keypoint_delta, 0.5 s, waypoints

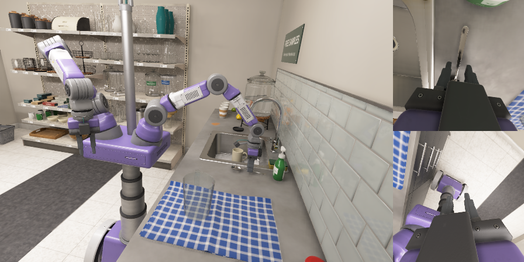R -380 351 713, 0 100 0, -89 0 -45, 29. L 317 557 1014, 0 100 0, -21 0 -98, 34. Camera 584, 2 34 94, 100 -5 0

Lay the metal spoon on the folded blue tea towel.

R500500500499500500499500499 L499512500500501500501501500
